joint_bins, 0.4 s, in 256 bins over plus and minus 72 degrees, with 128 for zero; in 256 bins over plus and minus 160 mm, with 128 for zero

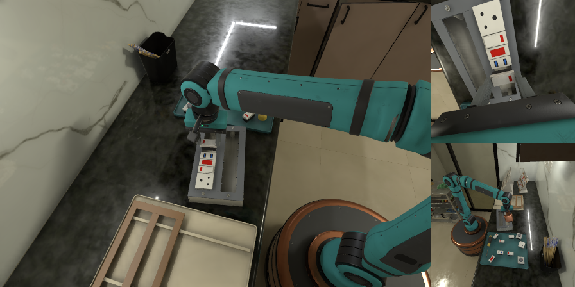R joints 27 -1 106 0 75 66, 576 -257 101, 0 0 -100, 100 -5 0, 49. Base. Camera 513 157 692, 6 -57 -82, -100 -6 -3

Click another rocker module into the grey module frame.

128 128 129 128 126 128 90 128 128 128
